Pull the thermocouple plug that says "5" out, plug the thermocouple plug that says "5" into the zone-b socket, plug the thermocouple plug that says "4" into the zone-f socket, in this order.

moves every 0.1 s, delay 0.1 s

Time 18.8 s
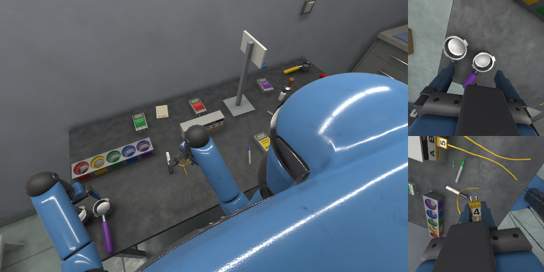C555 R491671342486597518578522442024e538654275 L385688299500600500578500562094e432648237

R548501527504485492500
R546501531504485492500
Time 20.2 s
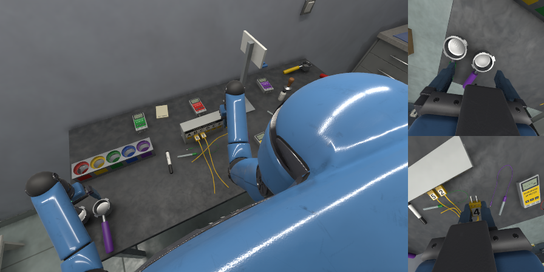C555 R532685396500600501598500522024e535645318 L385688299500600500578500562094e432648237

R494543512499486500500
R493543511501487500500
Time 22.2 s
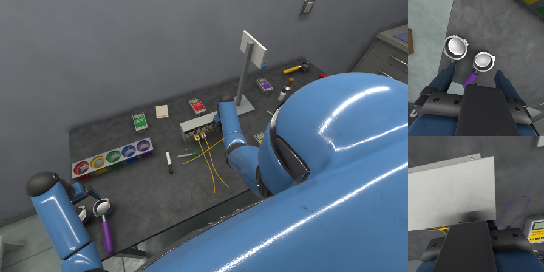C555 R527708407500600500590500543024e533638329 L385688299500600500578500562094e432648237

R495501512
R494501514
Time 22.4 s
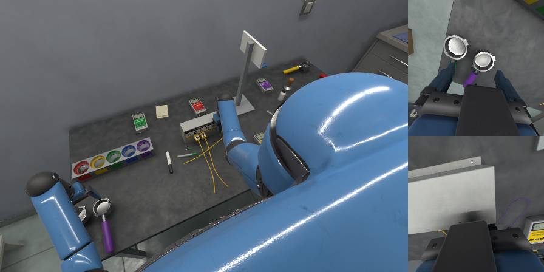C555 R527708408500600499590500543024e532638330 L385688299500600500578500562094e432648238

R494501515
R494501514
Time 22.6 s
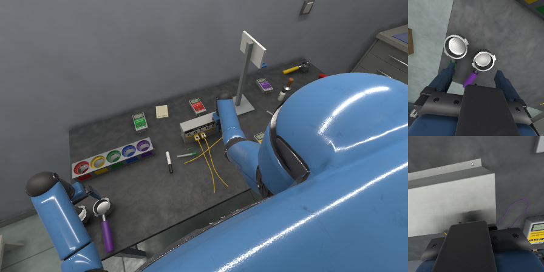C555 R526708410500600498591500542024e532636333 L385688299500600500578500562094e432648238

R495500513
R497500509
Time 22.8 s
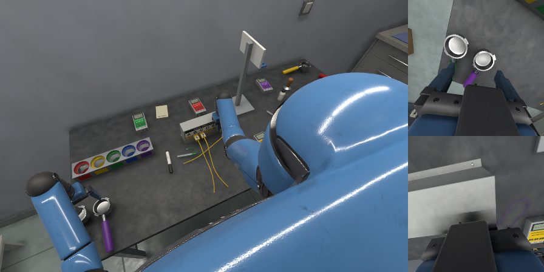C554 R525708410501600497591501542024e531635335 L385687300500600500578500562094e431648239

R499500505
R500500502
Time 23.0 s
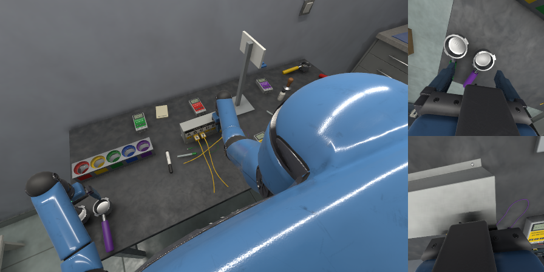C555 R526708410501600498591500542024e531636333 L385687299500600500578500562094e431648238

R500500500
R500500499
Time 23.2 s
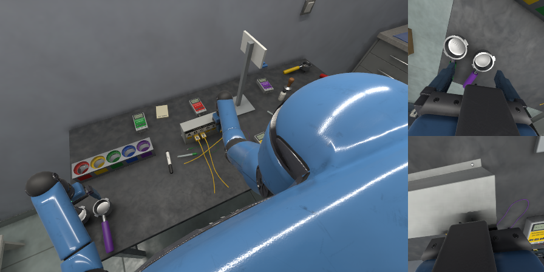C555 R527708408500600499591500542024e532638330 L385688299500600500578500562094e432648237

R500500498
hold
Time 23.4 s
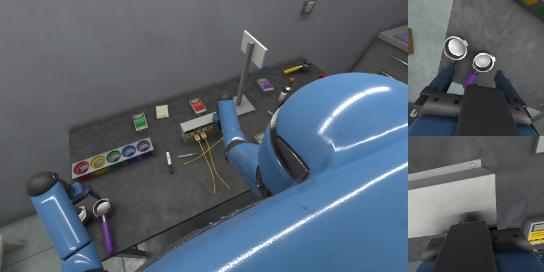C555 R527708408500600500591500542024e533638329 L385688299500600500578500562094e432648237

hold
R500500499
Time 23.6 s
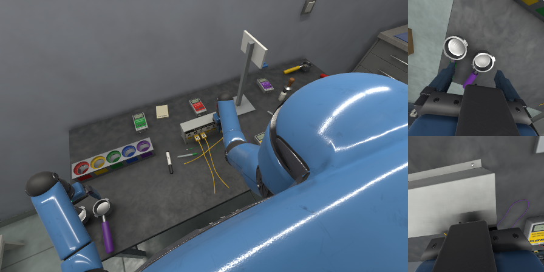C555 R527708408500600500591500542024e533638329 L385688299500600500578500562094e432648237

R500500500500499500510
R500500500500499500509
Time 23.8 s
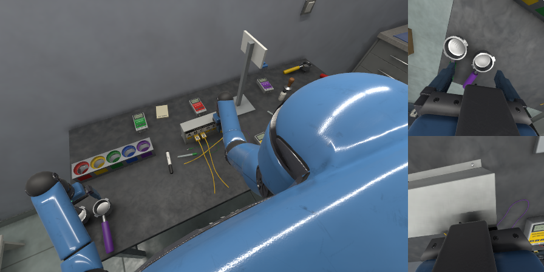C555 R527708408500600500591500542024e533638329 L385688299500600500578500562094e432648237

R500500500
hold
